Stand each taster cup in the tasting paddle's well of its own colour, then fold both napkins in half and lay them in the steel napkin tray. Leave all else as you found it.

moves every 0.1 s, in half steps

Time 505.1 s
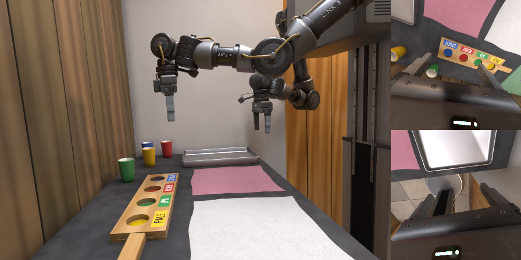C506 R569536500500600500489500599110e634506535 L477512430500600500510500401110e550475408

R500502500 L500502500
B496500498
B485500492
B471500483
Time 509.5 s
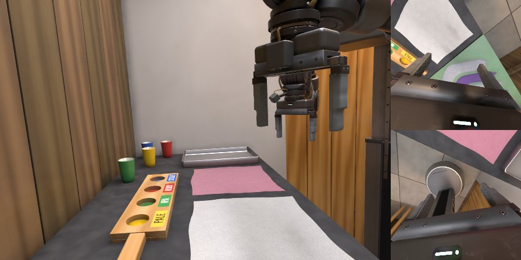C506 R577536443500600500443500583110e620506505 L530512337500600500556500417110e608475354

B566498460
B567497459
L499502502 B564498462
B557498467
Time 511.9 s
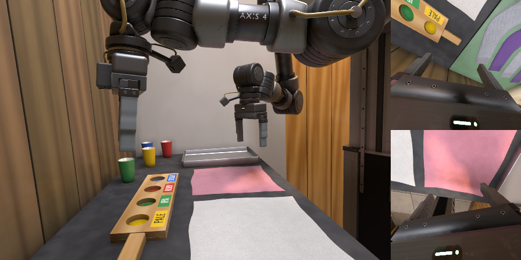C506 R541536435500600500460500592110e592506487 L466515340486599492531497405110e550475341

L444526515488524530500e507506487
L441530529489530535500e505508483
L446532544495536536500e510510482
L455536562501544535500e512512482
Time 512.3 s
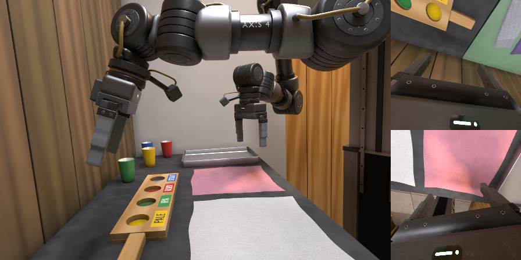C506 R540536435500600500460500592110e592506487 L455521347462592492510495401110e551477338

L464530577505550536500e509508475
L468504577499562536500e505498456
L479472563489574536500e497484434
L502464551480580531500e492472419
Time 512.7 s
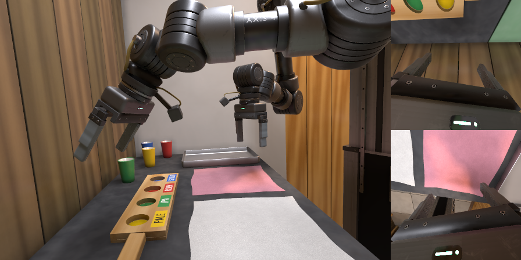C506 R540536435500600500460500592110e592506487 L449520361441580510468488406110e552476330

L537484542476584520500e493464411
L572516529475584505500e495458411
L594532498471578494500e498450410
L605536466465570489500e500442410
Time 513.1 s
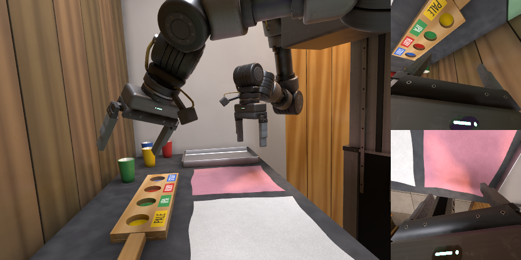C506 R540536435500600500460500592110e592507487 L461522365446581525429473436110e551469313

L608540438462562486500e503438413
L616546417461556480500e506438418
L623548402464548475500e509440424
L625544394467540471500e514442431
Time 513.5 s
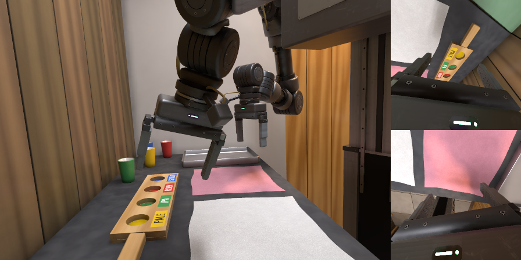C506 R540536435500600500460500592110e592507487 L488531348469593519406473480110e553457296

L623538394471532470500e516446440
L616530397473526470500e516454450
L609522403477522471500e515456456
L592514416481516474500e513464466
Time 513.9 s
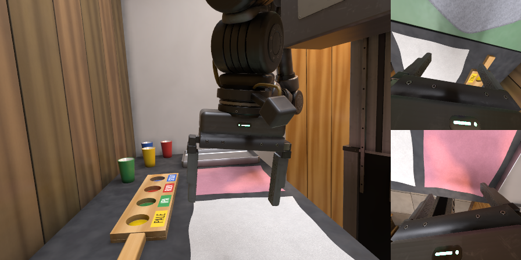C506 R541536435500600500460500592110e592506487 L510537328490599506400490500110e556448285

L575508431486512479500e512470472
L554506452491508484500e508478481
L532504472494504491500
hold
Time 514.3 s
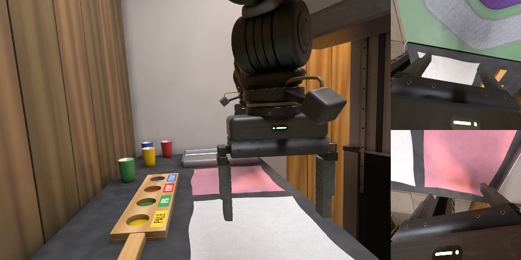C506 R541536435500600500460500592110e592506487 L520538319500600500400500505110e558444280

hold
hold
hold
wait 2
L500504500
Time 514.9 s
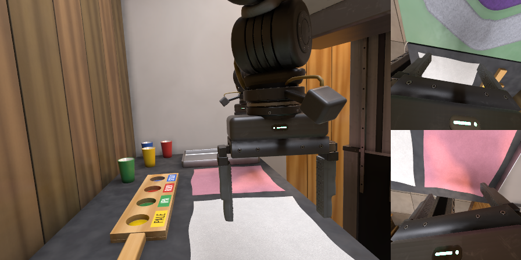C506 R541536435500600500460500592110e592506487 L520538319500600500400500505110e558444280

hold
hold
hold
R470504518501510504500
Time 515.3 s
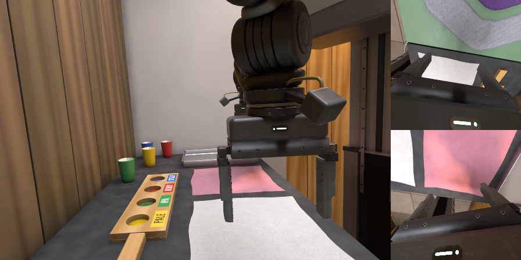C506 R540536435500600500460500592110e592506487 L520538319500600500400500505110e558444280

R437504538500520508495
R412504552502528513500
R405504557502530513492
R402506560502530513500
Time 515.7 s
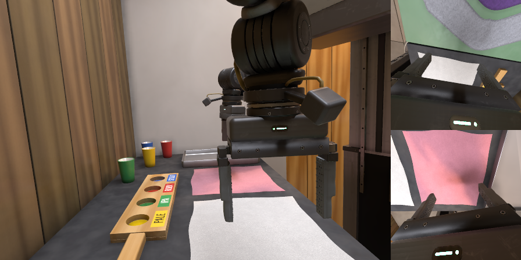C506 R523537446493600502479497598102e587507488 L520538320500600500400500505110e558444280

R402506560502530513497
R402504560503532515500
R403504558503532515497
R402504560501530515500
